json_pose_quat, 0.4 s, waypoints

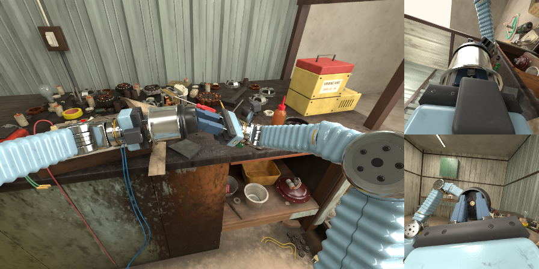R 441 -77 198, -14 87 46, 96 0 29, 23. L 447 -17 189, 1 -100 7, -9 -8 -99, 21. Camera 60 -16 417, 81 -15 -57, -18 -98 0
{"right": {"position": [0.441, -0.077, 0.198], "rotation": [0.549, -0.264, -0.445, -0.656], "gripper": 0.023}, "left": {"position": [0.447, -0.017, 0.189], "rotation": [0.029, 0.036, -0.679, 0.732], "gripper": 0.021}}

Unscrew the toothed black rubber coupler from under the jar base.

{"right": {"position": [0.442, -0.097, 0.197], "rotation": [0.570, -0.324, -0.422, -0.626], "gripper": 0.022}, "left": {"position": [0.446, -0.017, 0.191], "rotation": [-0.056, -0.061, -0.680, 0.728], "gripper": 0.000}}
